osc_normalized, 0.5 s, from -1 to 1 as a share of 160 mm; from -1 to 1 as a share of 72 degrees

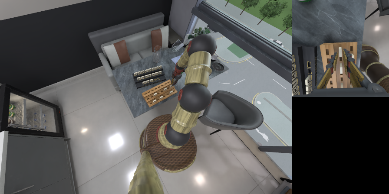R 519 -307 107, -1 0 -100, -98 -20 1, 19. Base. Camera 37 168 1018, 41 -13 -90, -31 -95 0

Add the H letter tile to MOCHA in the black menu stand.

[-0.004, 0.004, -0.148, 0.000, 0.000, 0.000, 0.71, 0.000, 0.000, 0.000]
